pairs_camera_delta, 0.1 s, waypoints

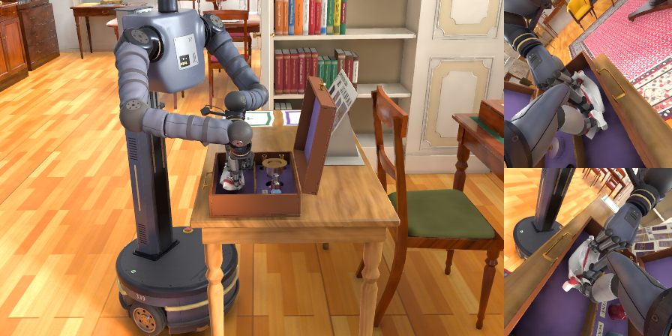R -48 42 1646, 1 92 39, -2 -39 92, 0, tips 15 37 124, 24 51 125, 7 52 125, -10 43 56, -22 42 51. L -66 -4 1751, 2 92 39, -2 -39 92, 0, tips 15 -34 125, 24 -50 126, 7 -49 126, -10 -43 56, -22 -41 51. Base. Camera 742, -2 -92 -39

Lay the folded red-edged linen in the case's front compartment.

R: position x=+1 y=+21 z=+9 rotation rx=+0.0 ry=+0.0 rz=-0.1 thumb thumb_x=+1 thumb_y=+12 thumb_z=-4 index index_x=-2 index_y=-4 index_z=-2 middle middle_x=-1 middle_y=-5 middle_z=-2 ring ring_x=+0 ring_y=+0 ring_z=+0 little little_x=+1 little_y=-1 little_z=+1 | L: position x=+1 y=+21 z=+9 rotation rx=+0.3 ry=+0.8 rz=+0.2 grip=-1 thumb thumb_x=+1 thumb_y=-14 thumb_z=-4 index index_x=-2 index_y=+7 index_z=-2 middle middle_x=-1 middle_y=+6 middle_z=-3 ring ring_x=+0 ring_y=+0 ring_z=+0 little little_x=+1 little_y=+2 little_z=+2 | base forward=+1 left=+0 turn_left=-0.1
